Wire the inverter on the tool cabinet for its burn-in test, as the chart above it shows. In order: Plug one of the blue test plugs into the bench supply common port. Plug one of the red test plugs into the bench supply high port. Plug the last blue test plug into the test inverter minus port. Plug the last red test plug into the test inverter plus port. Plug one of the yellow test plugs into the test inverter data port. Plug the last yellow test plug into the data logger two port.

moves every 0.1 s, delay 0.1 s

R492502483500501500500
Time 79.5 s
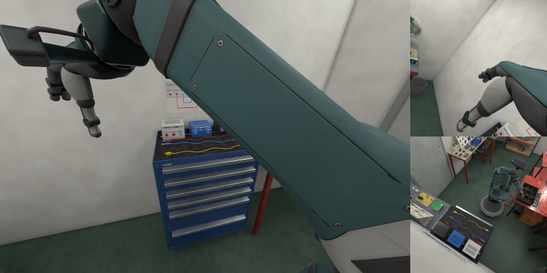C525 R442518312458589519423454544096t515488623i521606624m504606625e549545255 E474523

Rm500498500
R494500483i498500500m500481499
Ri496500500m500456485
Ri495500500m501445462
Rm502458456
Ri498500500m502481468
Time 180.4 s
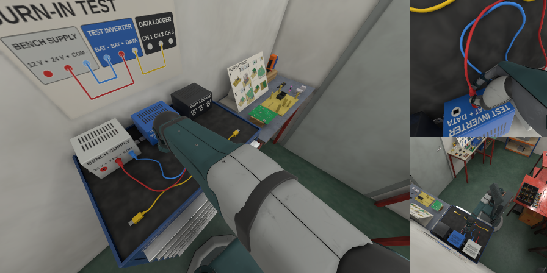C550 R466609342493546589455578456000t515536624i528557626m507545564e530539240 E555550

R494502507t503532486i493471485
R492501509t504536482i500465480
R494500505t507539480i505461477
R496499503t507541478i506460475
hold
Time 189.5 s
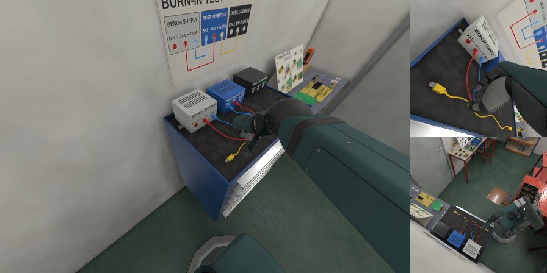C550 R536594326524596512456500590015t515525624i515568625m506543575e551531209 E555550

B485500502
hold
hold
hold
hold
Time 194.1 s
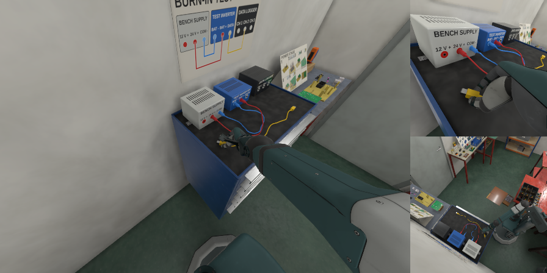C550 R522617338453585524544500590004t515533623i516560625m507545563e549532222 E555550

R493503505510509516500
R492503505510508515500
R492503505510506515500
R493503504510505514500
R496502502506503509500
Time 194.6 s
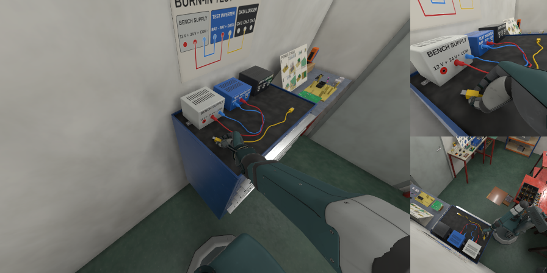C550 R518617341437562546558500581004t515533623i516560625m507545563e548532225 E555550

hold
R500501500t501505499i501495498
Rt500503500i500498499m500500501
Rm500499503
Rt500503500m500499504
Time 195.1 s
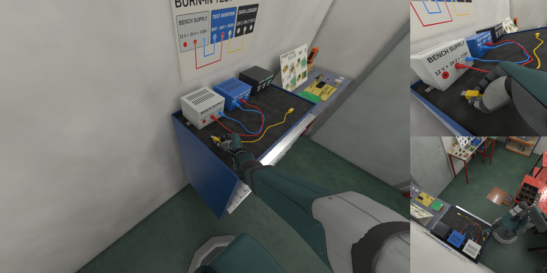C550 R516617342433555551561500580005t516533624i516560625m507545563e548533227 E555550

hold
R501495500t500505499i501494499
R502485501m500500499
R511479505500502499500t500506498i501493498
R527480511499505498500m500501498
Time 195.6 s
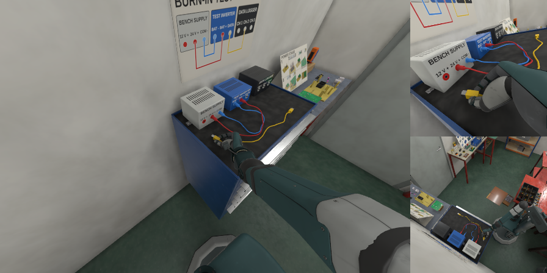C550 R517613343434555551561500579004t515533624i516560625m507544566e549532224 E555550

R540484516498508498500i501493498
R547485519498509498500t501508498m500501498
R550486522498509497500t501509498i501492498
R551488524498509497500t501511497i502490497
R551490527498509497500t501512496i502488496
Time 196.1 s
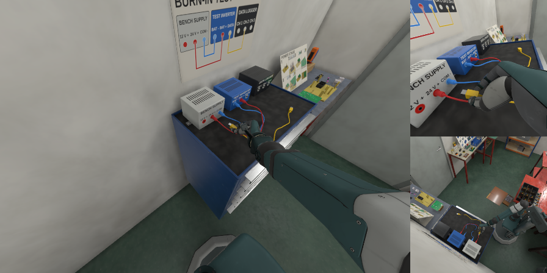C550 R537606351443559557571500571004t515533624i516560625m507545564e550532224 E555550

R549493530497508497500t501513496i502487496m500500499
R547496533497507497500t501515495i502485494
R545498537498506498500
R542499540498505498500
R538501543498504497500
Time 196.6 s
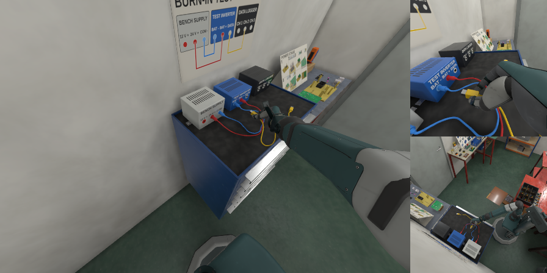C550 R562602369454565561580500560003t516534624i516559625m507545563e554535237 E555550

R528504546498502497500
R515508548497499498500
R504509546498498498500
R498509540499497498500
R494508531499497499500
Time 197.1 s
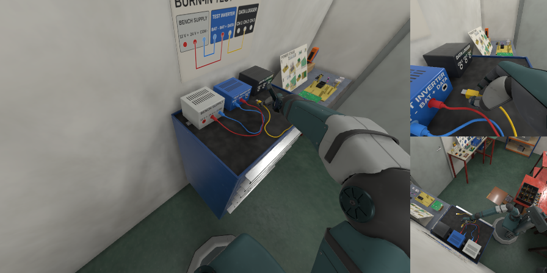C550 R573605393457570558580500559003t516534624i516559625m507545563e559547260 E555550

R492508523499497499500
R493506514499498499500
R496503505
Rt500510497i501491497
Rt500506499i501494499
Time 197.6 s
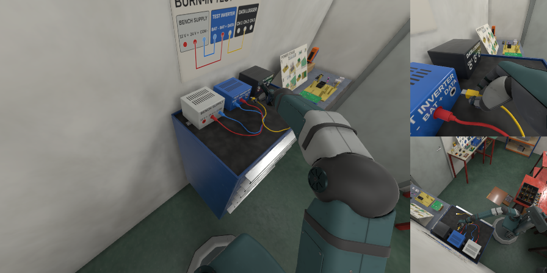C550 R570609404456572554578500563003t516534624i516559625m507545563e560555270 E555550

Rt500506498
R498499502499499499500m500500501
R495499505498497498500
R493499506498497498500
R494500507
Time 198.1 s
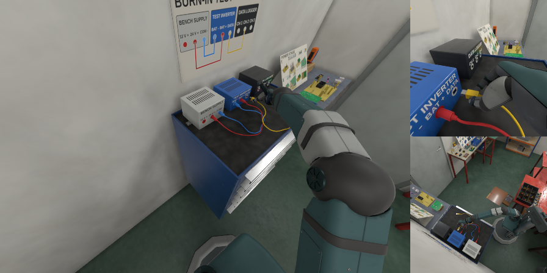C550 R569608405457574551576500565004t515533624i516560626m507545563e559557272 E555550

R495500506500499500500
R496500505
R496500504
R497499504500499500500
R498500503
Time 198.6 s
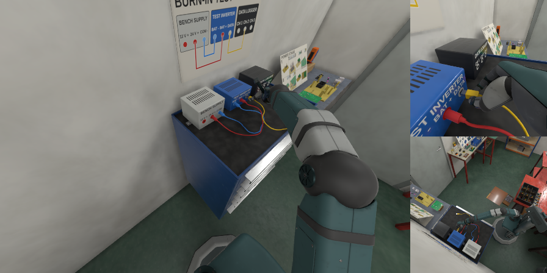C550 R567609408456574550575500566004t515533624i516560626m507545563e559559274 E555550

R498500501
Rt501508498i501491497
Rt501509498i501490497
Rt501511497i502488496m500500499
R498500501t502516494i503483493
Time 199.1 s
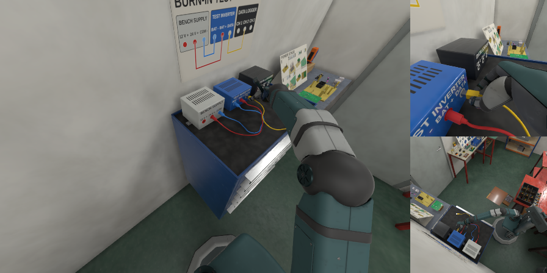C550 R566608409456574550575500566004t515534624i516560626m507545563e559559274 E555550

R496501501t503519493i504480492
R496501501
R496500501
R496500501
hold
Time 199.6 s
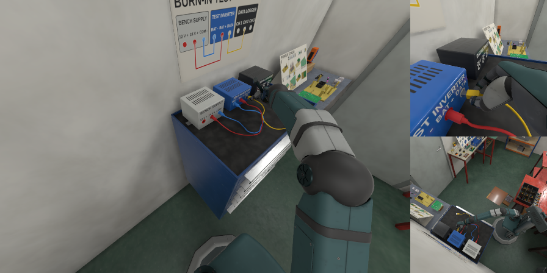C550 R566609409456574550575500566002t514535623i518560626m507545563e558559274 E555550

hold
R500500499t504515495i500482493
R503499496t504513496i500484494
R505499495500501500500t504513496i501486494
R505499495t502508498i502491497
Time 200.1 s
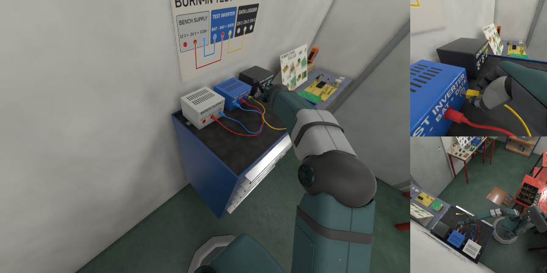C550 R567609408456574550575500566003t516534624i516560625m507545562e559559273 E555550

Rt501505499i501495499
Rt500505499m500500501
Ri500495499m500499502
hold
Rm500500502
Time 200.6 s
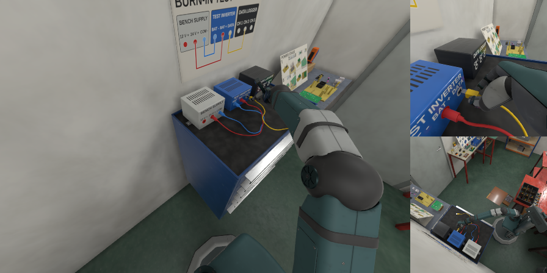C550 R568608407456574551576500565004t517533624i516560626m507545563e559558273 E555550

hold
R500500500499499499500t499505498
R499500501
R498500502
R497500503
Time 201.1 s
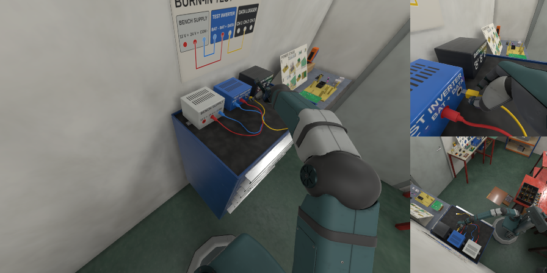C550 R567609407457575549575500566004t516533624i515560626m507545565e559558273 E555550

R497500503
R497500503
R498499502500499500500
R499499501
hold
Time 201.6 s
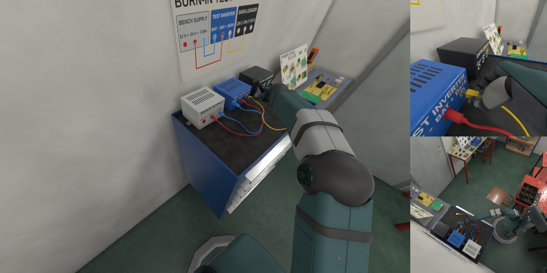C550 R566608408456575549575500567004t516533624i515560626m507545565e559560274 E555550

R499500500
hold
hold
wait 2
R499500500
hold
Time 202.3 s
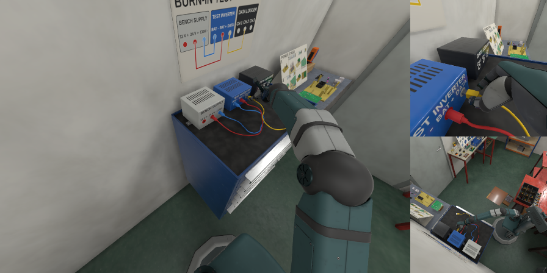C550 R566609408456575549575500567004t516533624i515560626m507545565e559560274 E555550

hold
Rt499504499m499499501
R498500501t500509498i502490497
R496500502t500515496i503484494
R495501503t501520493i504480491m500501499
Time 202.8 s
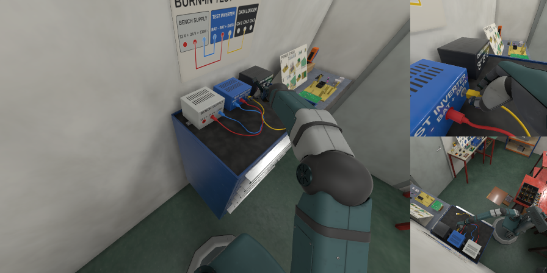C550 R565608409456575549574500567003t515534624i516560625m506544566e558560275 E555550

R494501504500499500500t502523491i504476489m500501498
R492501506t504527489i505473487
R490501507t504530486i504470484m500500498
R490501506501498500500t505533484i506466482
R489502507t507536481i508464479
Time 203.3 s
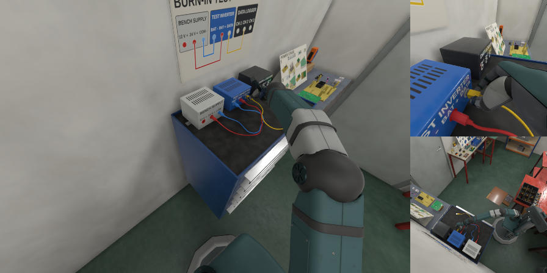C550 R564609411455575549574501567002t513535624i516559625m506545564e558562277 E555550

R488502507
R490502505
hold
hold
R495501502
R499500500500500499500
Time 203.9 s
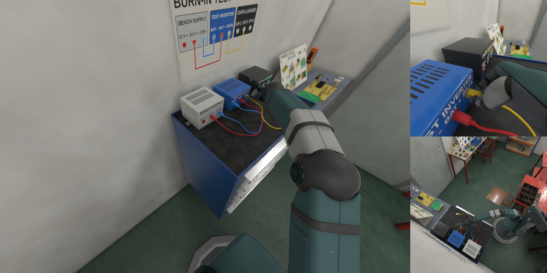C550 R563609411455575549574500568001t513536623i516560625m506545563e557562277 E555550

R500500499
R500500499500500500500
R499499499
R500499499
hold
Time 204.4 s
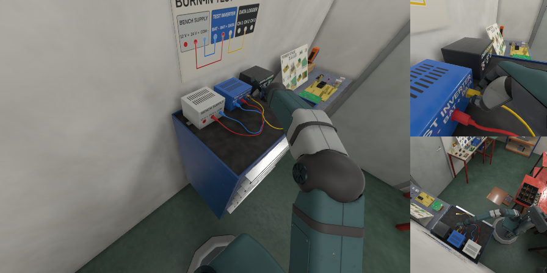C550 R564609410456575549574500567002t515535624i516559625m506545563e558561276 E555550

hold
R500499500500500500500t503528487i506472486
Rt501510497i502490497
R500499500t500499500i500501500
R500499499
R504494494500501500500t500498500i499503500
R510488487500502500500t500500499i500501500
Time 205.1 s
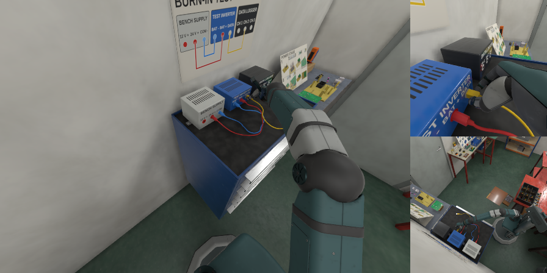C550 R564609410456575549574500567005t515533624i516562625m506545563e558561276 E555550

R518481479502504501500t500493500i500507500m500500502
R524478473504506503500i500505500
R530480466506509504500m500499507
R534484461507510505500m500499504
R534489461507511505500m500500503
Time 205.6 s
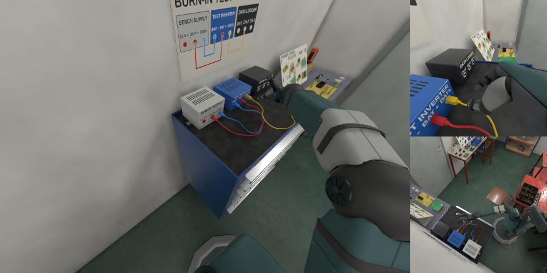C550 R577598396458569559581499558015t515526624i515567625m506544568e560550263 E555550

R532494465507510505500m500499504
R528497470506509504500
R524498474504507503500
R519498480503506502500m500500502
R514499485503504502500m500501502
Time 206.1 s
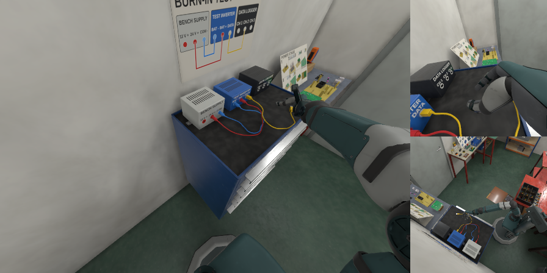C550 R592595380464558573590500544015t515525624i515568625m506542572e561540248 E555550

R508500492
hold
R501500500500500500500
hold
B501500500
B509500500
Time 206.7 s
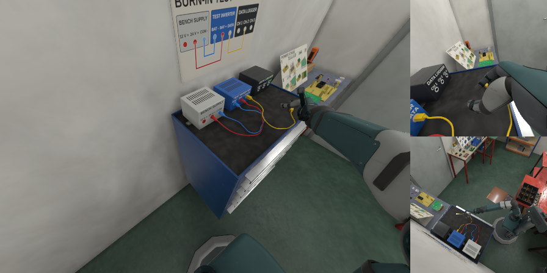C550 R595595377466556576591500541015t515525624i515568625m506543574e562539245 E555550

B523500500
B538500500
B548500500
R500500501 B551500500
B546500500
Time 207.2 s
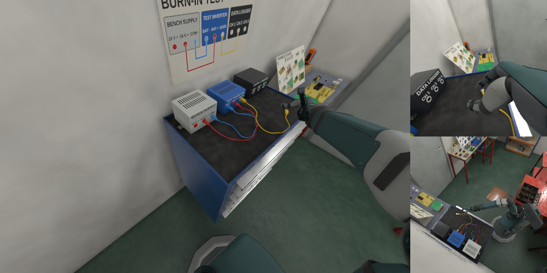C550 R595595377466556576591500541015t515525624i515568625m506543574e562539245 E555550

B535500500
B520500500
hold
hold
hold
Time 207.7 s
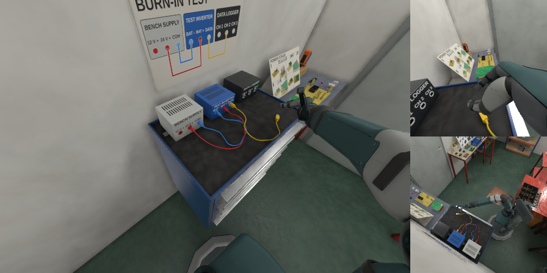C550 R594595377466556575591500542015t515525624i515568625m506543574e561539244 E555550

hold
hold
hold
hold
hold
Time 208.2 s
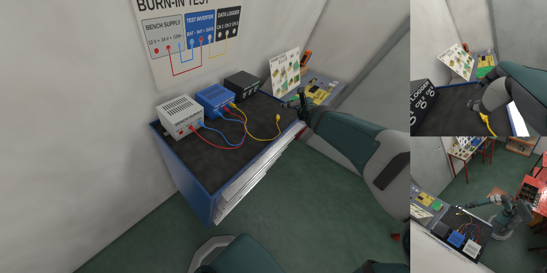C550 R594595377466556575591500542015t515525624i515568625m506543574e562539245 E555550

R503506496493499499500t501496500i500505500
R506513492485498499500
R508517490480497499500
R508518489478496499500
R508517490480496500500t500499500
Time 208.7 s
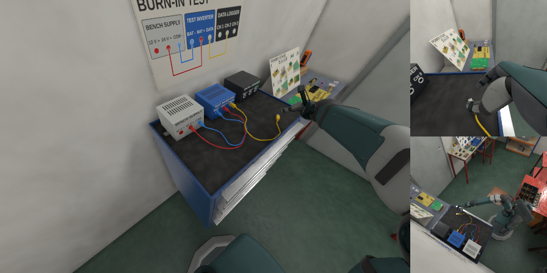C550 R597601373464572559590508544021t516522624i516572625m506543574e563539246 E555550

R507515491483496500500
R506512493486496500500
R505508495490497500500
R503505497494499501500
hold
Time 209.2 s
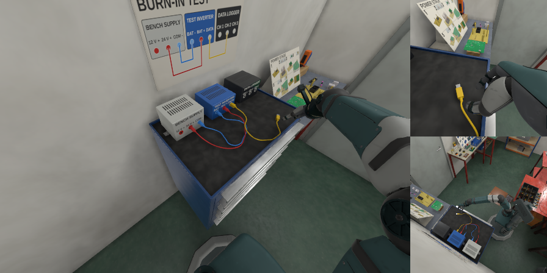C550 R600608368461585536587520545022t516521624i516573625m506543574e566543251 E555550

R500500499500500500500
hold
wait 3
R501500500
hold
R501501500
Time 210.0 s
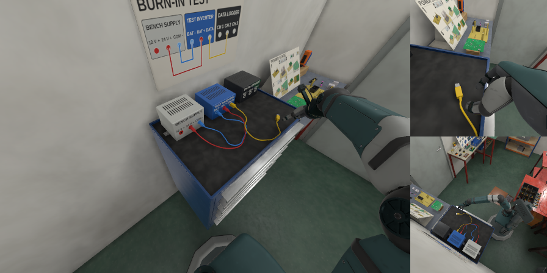C550 R600608368461585536587521545022t516521624i516573625m506543574e566543252 E555550

hold
hold
hold
R492506510500498500500
R484513520500496500500
R483516520500496500500
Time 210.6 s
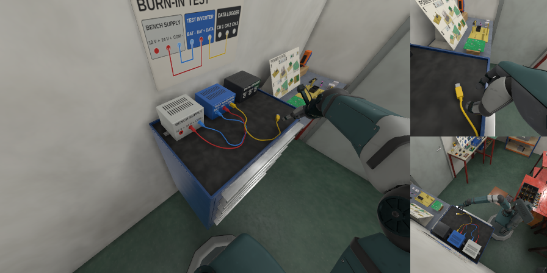C550 R599610370460585535586521546022t516521624i516573625m506543574e566544254 E555550

R486513514500497500500
R487507512501497500500
R484503514501497500500
R483501514500497500500
R484500514500497500500
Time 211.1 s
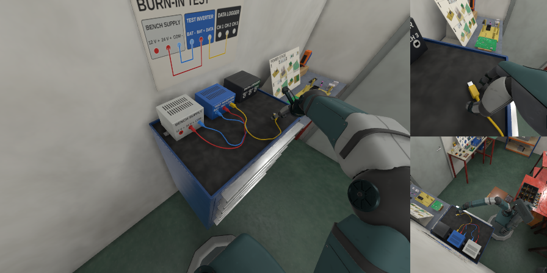C550 R590615379458585533583521552022t516521624i516572625m506543574e565548260 E555550

R484500514500497500500
R485498513500497500500
R492492507501499500500
R499486499503501500500
R505488493508504501500
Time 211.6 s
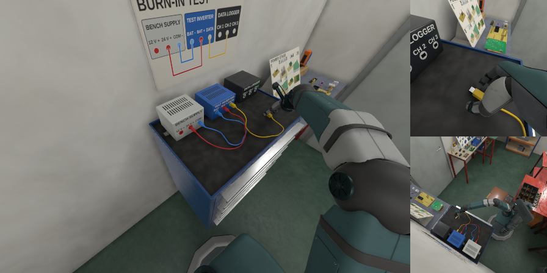C550 R583614385457585531580521556022t516521624i516572625m506543574e564551265 E555550

R507497490512506501500
R507503489514506501500
R507505489515506501500
R508507489516507502500
R508507489515506502500
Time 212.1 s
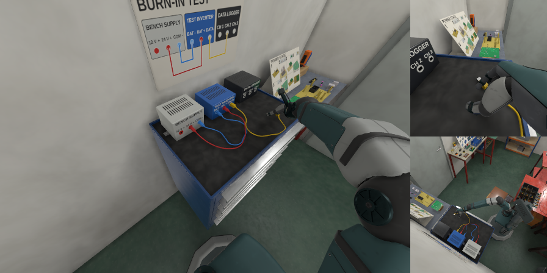C550 R587612381460575552585510551022t516521624i516572625m506543574e563544255 E555550

R507506491513505501500
R506506492512504501500
R504505494510503501500
R503503495507502501500
R502502497504501501500
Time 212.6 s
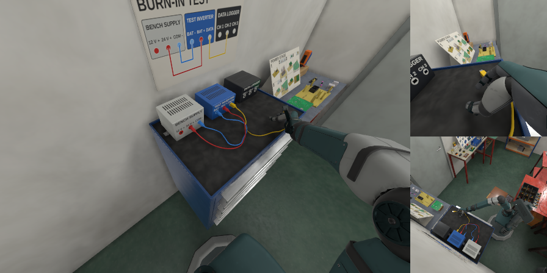C550 R590615377464559572590501545022t516521624i516572625m506543574e563542251 E555550

hold
hold
hold
R505489501497500500500
R509477501494500500500
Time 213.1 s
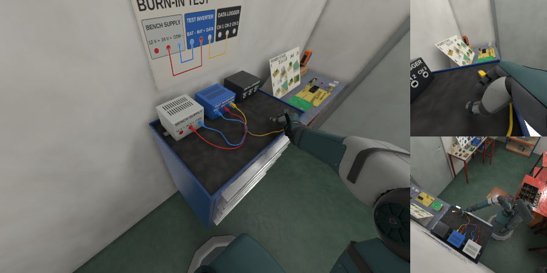C550 R590615377464556575590500543022t516521624i516572625m506543574e563542251 E555550

R514465502491500499500
R520460503487500499500
R529472504482500499500
R535490505479499499500
R533508505480498500500
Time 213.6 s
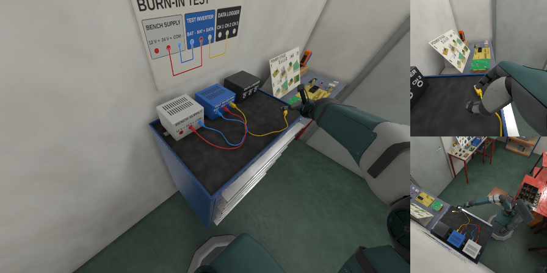C550 R600600378465571561590508542022t516521624i516572625m506543574e565542250 E555550

R527519503484498501500
R520520502489499501500
R515517501492499501500
R508510500
R502503500499500500500
